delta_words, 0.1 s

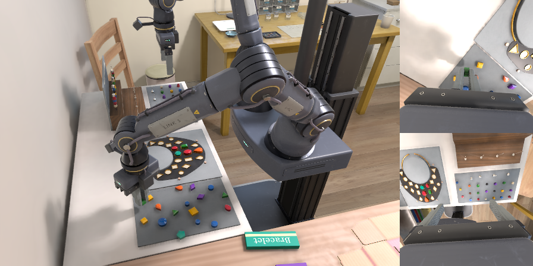R -117 463 1012, 0 100 0, -26 0 97, 110. L -159 650 553, 0 100 0, 66 0 75, 11. Camera 1497, 0 61 79, 100 0 0

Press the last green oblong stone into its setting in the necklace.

R right 0 L right 22 up 3 away 38 ccw 10 close 11
